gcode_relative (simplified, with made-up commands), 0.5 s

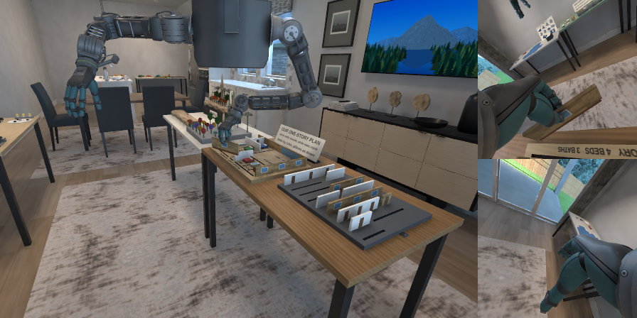R 391 -471 1207, 0 0 -100, 100 -1 0, 96, tips 15 -12 123, 21 106 124, 4 106 125, -13 107 122. L 3 -32 974, 4 -3 -100, -75 66 -5, 3, tips 15 -37 125, 23 -55 126, 7 -55 126, -10 -43 56. Base. Camera 1227 17 1366, -93 2 -37, 1 100 2

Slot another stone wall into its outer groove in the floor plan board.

T2 G91 G1 X-117.1 Y-14.4 Z-0.3 A-0.3 B-0.2 C-17.4 S0.0
